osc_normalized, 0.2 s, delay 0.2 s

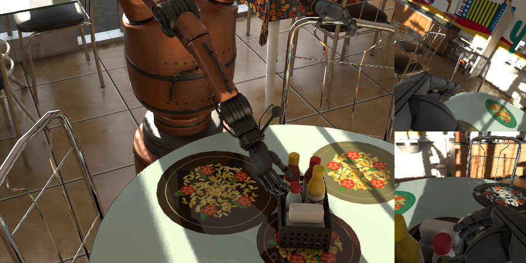R 770 -22 894, 44 60 -67, 81 -59 1, 38, tips 13 15 105, 18 65 106, 4 65 106, -10 64 103. L 440 309 1090, 81 -52 -26, -53 -85 3, 81, tips 13 10 103, 18 -89 104, 3 -89 105, -11 -90 102. Camera 1649 -611 1813, -75 30 -59, 39 92 -2

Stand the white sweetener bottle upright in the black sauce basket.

[-0.174, -0.137, 0.144, 0.000, 0.000, 0.000, 0.07, 0.000, 0.000, 0.000, 0.000, 0.000, 0.000, 0.000, 0.000, 0.000, 0.000, 0.000, 0.000, 0.000, 0.000, 0.000, 0.000, 0.000, 0.000, -1.00, 0.000, 0.000, 0.000, 0.000, 0.000, 0.000, 0.000, 0.000, 0.000, 0.000, 0.000, 0.000]
